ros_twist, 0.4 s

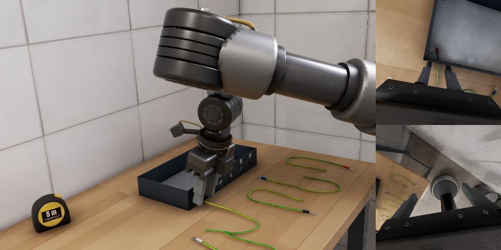R 489 14 1131, 0 0 -100, 0 -100 0, 110. L 320 582 878, 18 18 -97, 71 -70 1, 33. Camera -516 699 1298, 95 -10 -29, -13 -99 -6

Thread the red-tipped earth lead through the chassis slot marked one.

right_twist: {linear: {x: 0.000, y: 0.000, z: 0.000}, angular: {x: 0.00, y: 0.00, z: 0.00}}
right_gripper: {position: 0.110}
left_twist: {linear: {x: -0.030, y: -0.029, z: 0.024}, angular: {x: 0.00, y: 0.00, z: 0.00}}
left_gripper: {position: 0.033}
